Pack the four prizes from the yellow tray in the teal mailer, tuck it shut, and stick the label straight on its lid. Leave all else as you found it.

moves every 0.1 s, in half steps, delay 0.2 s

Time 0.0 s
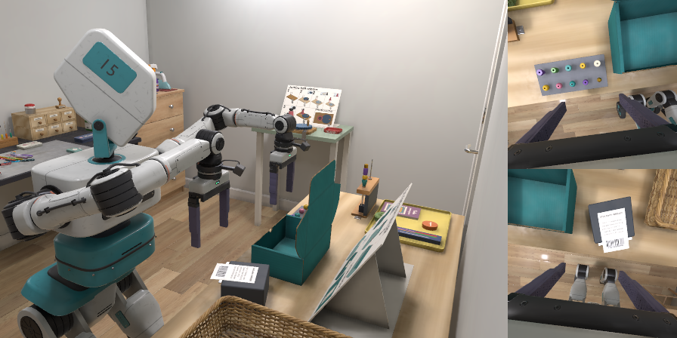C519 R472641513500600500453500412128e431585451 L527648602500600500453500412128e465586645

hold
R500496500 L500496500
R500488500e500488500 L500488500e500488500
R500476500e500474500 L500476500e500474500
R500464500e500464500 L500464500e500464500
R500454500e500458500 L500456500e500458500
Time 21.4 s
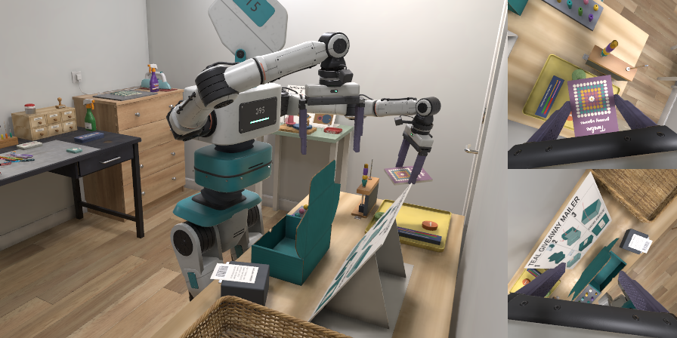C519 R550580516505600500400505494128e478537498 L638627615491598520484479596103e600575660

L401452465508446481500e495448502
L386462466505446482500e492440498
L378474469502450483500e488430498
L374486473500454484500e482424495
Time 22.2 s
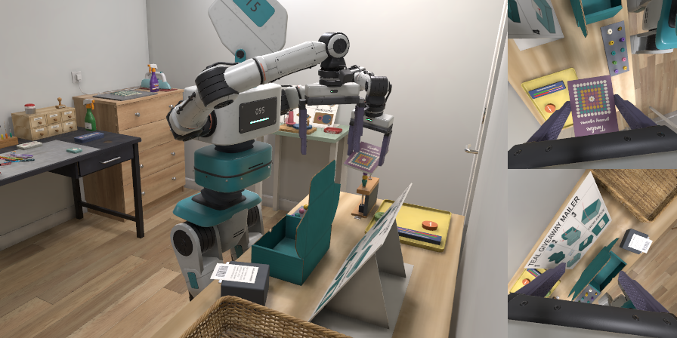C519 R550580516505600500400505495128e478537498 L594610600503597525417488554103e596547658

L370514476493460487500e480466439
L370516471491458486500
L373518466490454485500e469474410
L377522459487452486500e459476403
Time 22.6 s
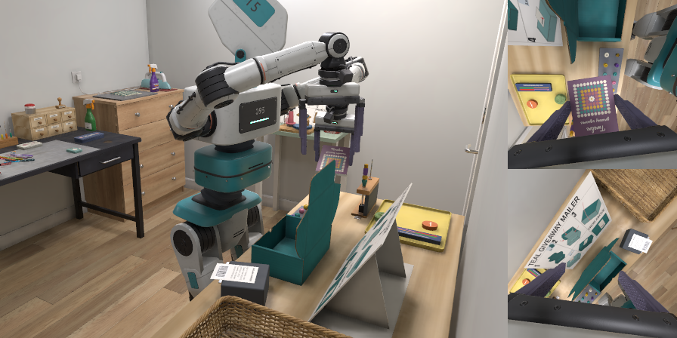C519 R550580516505600500400505495128e478537498 L566613596508597524404501528103e592538648

L386528450484448487500e447474404
L401532442482446488500e437476410
L424536434480446491500e441484423
L449538425477446492500e447492438
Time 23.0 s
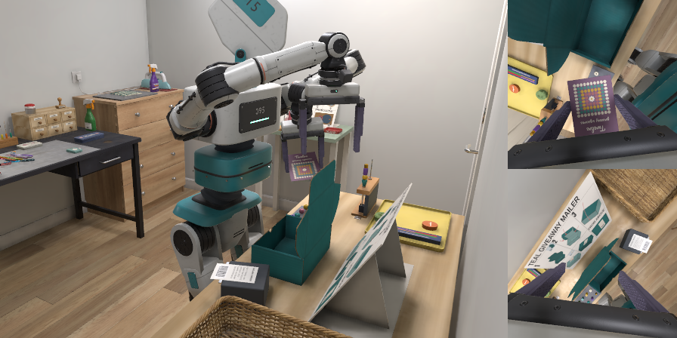C519 R550580516505600500400505494128e478537498 L541617588513597519402515490103e582531627

L477544415474446493500e462502452
L502548408472448496500e475512462
L520554404471448498500e486520467
L527560403470448500500e488526467
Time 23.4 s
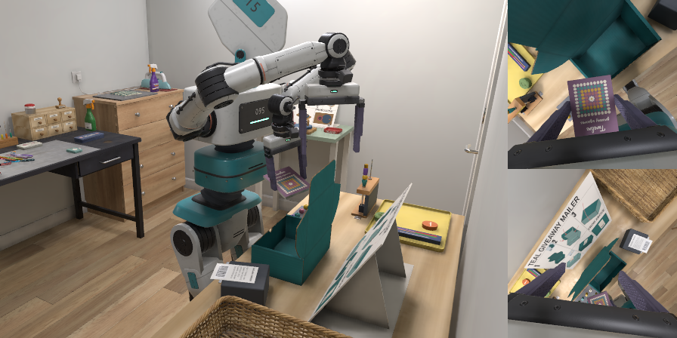C519 R550580516505600500400505495128e478537498 L530626573515598511416519449103e570529613

L528570406472452501500
L525578416476458503500
L516584445483474502500
L508588472490490501500e503558470
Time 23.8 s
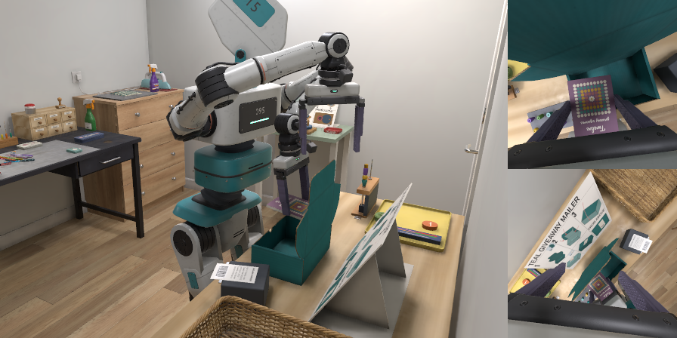C519 R550580516505600500400505494128e478537498 L536639554515599498443507418103e567535605

L505590487e521584477
L505588491e528592486
L503572495e517578489
L502552496e514560496
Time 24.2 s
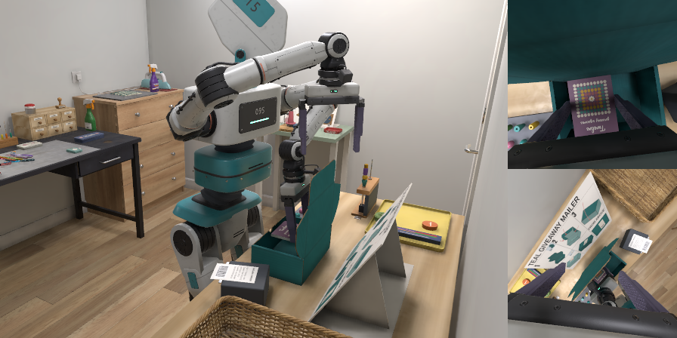C519 R550580516505600500400505495128e478537498 L539658546516598493453501412103e569549598

L501536498e506542497
L501524498500500500510
L499512497
L500504500
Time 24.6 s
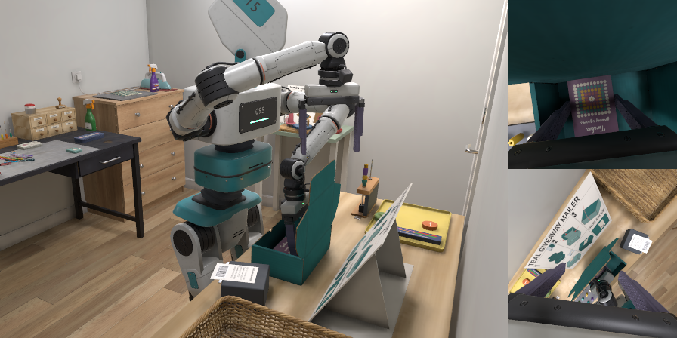C519 R550580516505600500400505495128e478537498 L540671546515599492453500412103e572562597

hold
L500500500
hold
hold
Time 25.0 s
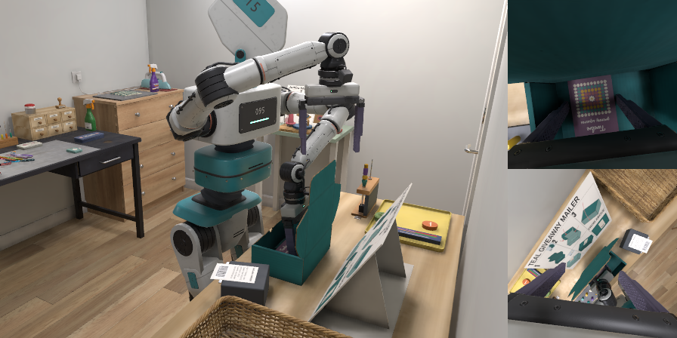C519 R550580516505600500400505495128e478537498 L540673546515599492453500412113e572564597

hold
L496470503
L494436503
L494408503
L493394505e506436523
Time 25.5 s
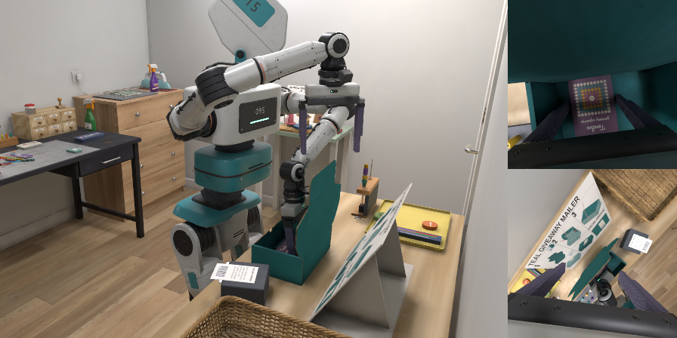C519 R550580516505600500400505495128e478537498 L540670546515599492453500412113e572562597

L497406510502504501500e506442526
L506428519504510502497e516458534
L525446543508524506500e539472555
L542454566510538510500e558480579
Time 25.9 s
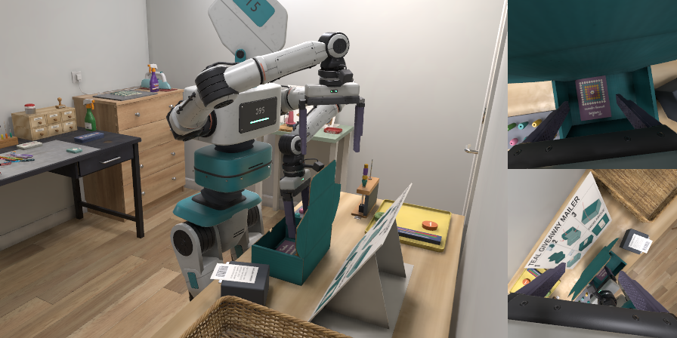C519 R550580516505600500400505494128e478537498 L539650547515599492452500412113e574549602

L553464583511548513496e569492600
L556474589510552515496e565506608
L558482590510554515500e557516613
L559486589510556515497e547520611
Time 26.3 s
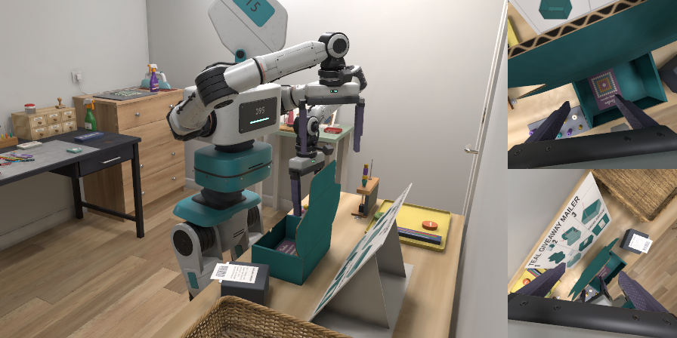C519 R550580516505600500400505494128e478537498 L547639560507600495431501428108e585545619

L562488583508556515500e535524608
L567488574504556514500e525524602
L572490564501556510500
L575490554499556506496
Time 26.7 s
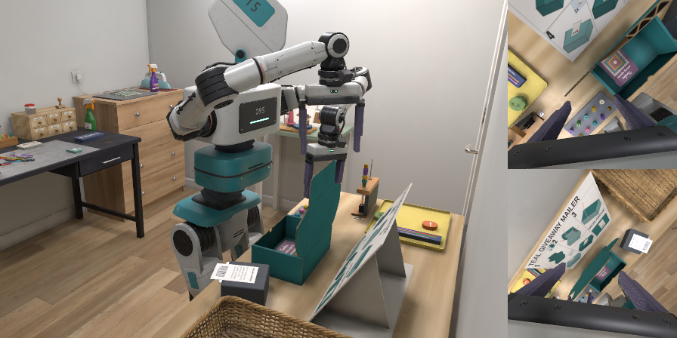C519 R550580516505600500400505495128e478537498 L559635579494600500408494462103e596549644

L579492543496556503500
L585492532495558502500
L590492519494558499500
L591492508493556496495e499506520
